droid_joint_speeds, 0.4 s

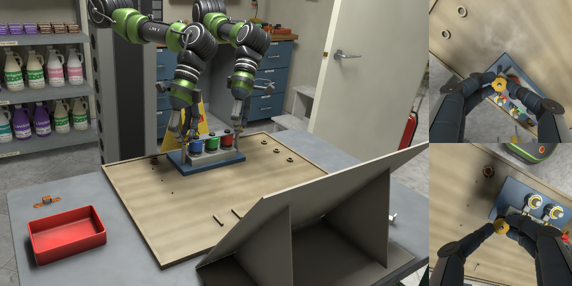R joints -20 24 67 -36 -84 -99, 614 -89 116, -2 5 -100, -51 86 6, 15, tips 0 -17 145, 12 15 146, -12 15 147. L joints -10 17 76 27 -63 134, 615 84 117, 0 0 -100, 65 -76 0, 15, tips 0 17 144, 12 -15 146, -12 -15 146. Torso joints 842. Base. Camera 1354 -479 523, -74 49 -45, 52 85 7

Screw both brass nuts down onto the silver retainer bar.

[0.06, 0.37, -0.60, 0.34, -0.81, 1.63, 1.00, 0.000, 0.000, 0.000, 0.000, 0.000, 0.000, 0.000, 0.000, 0.000, 0.06, 0.11, -0.17, 0.29, -0.37, -0.72, 1.00, 0.000, 0.000, 0.000, 0.000, 0.000, 0.000, 0.000, 0.000, 0.000, 0.000, 0.000, 0.000, 0.000]
